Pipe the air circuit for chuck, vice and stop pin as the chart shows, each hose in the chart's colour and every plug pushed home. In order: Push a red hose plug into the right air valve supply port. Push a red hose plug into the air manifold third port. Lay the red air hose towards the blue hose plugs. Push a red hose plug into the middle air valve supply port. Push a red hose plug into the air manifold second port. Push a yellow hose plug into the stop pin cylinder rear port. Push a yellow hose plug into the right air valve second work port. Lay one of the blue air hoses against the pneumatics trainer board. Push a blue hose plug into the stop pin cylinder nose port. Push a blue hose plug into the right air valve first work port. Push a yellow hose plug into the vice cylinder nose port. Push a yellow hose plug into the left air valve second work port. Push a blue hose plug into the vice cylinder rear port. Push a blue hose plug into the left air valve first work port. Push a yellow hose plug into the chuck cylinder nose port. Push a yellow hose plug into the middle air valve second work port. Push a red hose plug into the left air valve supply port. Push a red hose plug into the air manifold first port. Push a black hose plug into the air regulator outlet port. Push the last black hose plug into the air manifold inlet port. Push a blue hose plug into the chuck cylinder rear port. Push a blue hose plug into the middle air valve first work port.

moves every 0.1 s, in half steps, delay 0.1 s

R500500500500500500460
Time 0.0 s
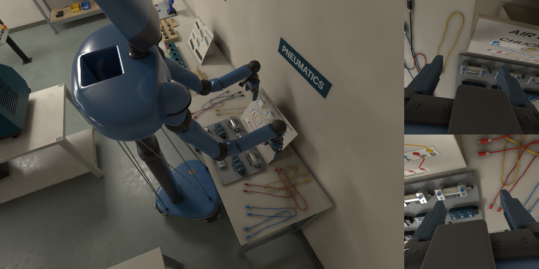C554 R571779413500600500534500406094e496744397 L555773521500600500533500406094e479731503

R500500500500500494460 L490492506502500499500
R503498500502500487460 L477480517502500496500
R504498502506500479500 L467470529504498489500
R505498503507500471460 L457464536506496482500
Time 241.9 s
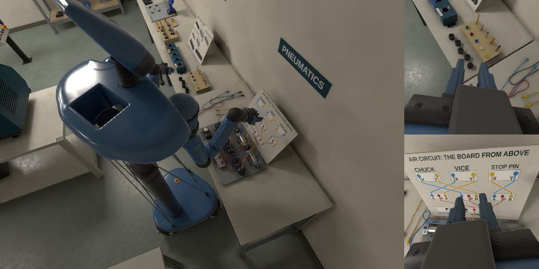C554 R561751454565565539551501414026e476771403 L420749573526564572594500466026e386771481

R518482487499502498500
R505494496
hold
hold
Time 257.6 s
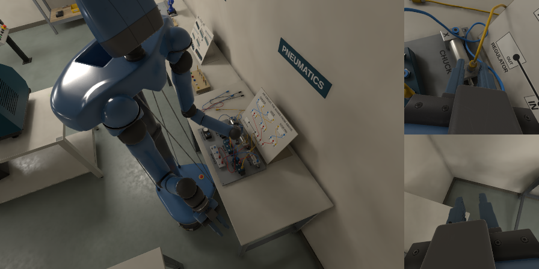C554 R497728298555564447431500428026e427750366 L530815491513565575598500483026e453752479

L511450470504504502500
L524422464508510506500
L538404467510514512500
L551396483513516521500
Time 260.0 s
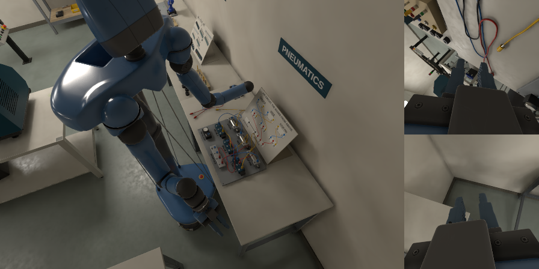C554 R497728298555564447431500428026e427750366 L511805550430567527504541409026e485746494

L482556482449504515500
L484556475452502512500
L484552472460502508500
L486540478475502505500
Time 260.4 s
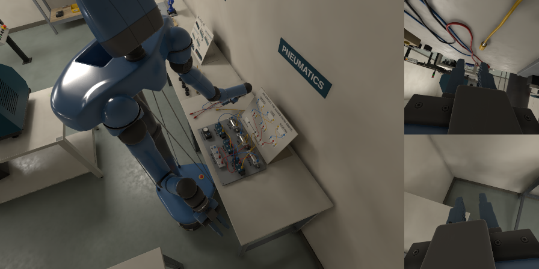C554 R498728298555564447431500428026e427750366 L507817545424565504499506400026e493741502

L485526486487500503500
L491514492
hold
hold
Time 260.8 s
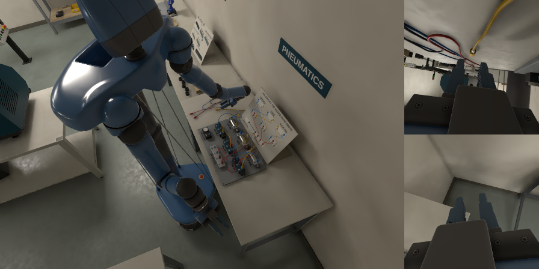C554 R497728298555564447431500428026e427750366 L505821543423564500499500400026e495740504

hold
L482514500500498500496
L464528502500496500500
L464530502
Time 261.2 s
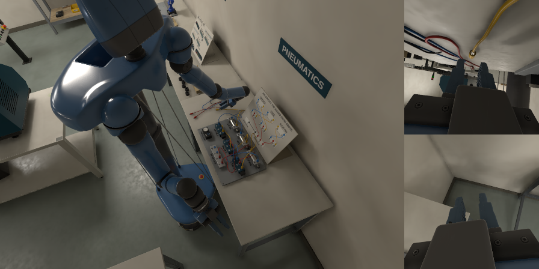C554 R498729298555565447431500428026e427750366 L501824543423564499501500400026e493740504

L474524501
L484518500
L493512498
L499506498
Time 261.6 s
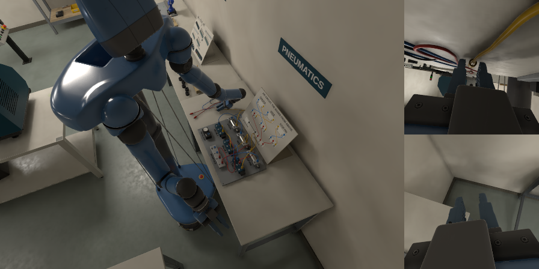C554 R497728298555564447431500428026e427750366 L497828543423564499501500400022e493740505

hold
hold
L500502500500500500479
hold
hold
